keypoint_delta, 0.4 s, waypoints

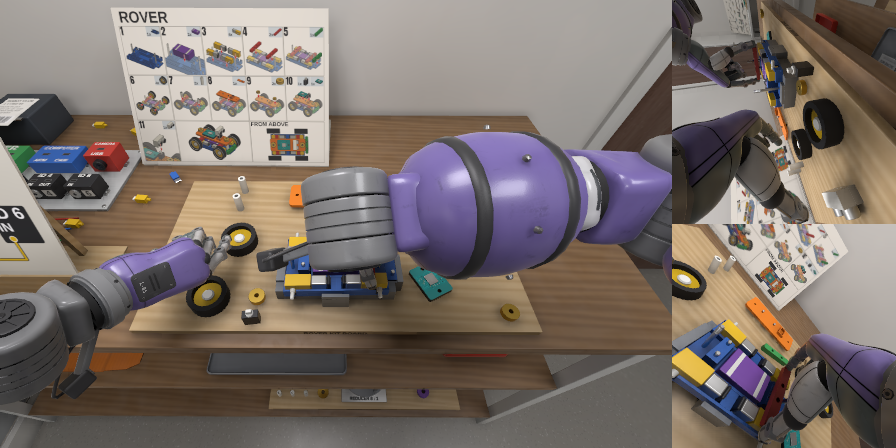R 47 371 260, 27 96 1, -1 0 100, 57, tips 16 -2 125, 15 94 126, 7 45 63, -10 44 55. L -217 381 272, -22 50 84, -97 0 -26, 60, tips 15 4 124, 15 -98 125, 6 -44 74, -10 -40 66. Base. Head 0 50. Camera 1255, 0 77 64, 100 0 0

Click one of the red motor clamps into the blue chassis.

R500504500499500515500500485t502537499i502465499m500500500r500499500 L499500500505501501496501498t500500500i500501500m500500500r500500500
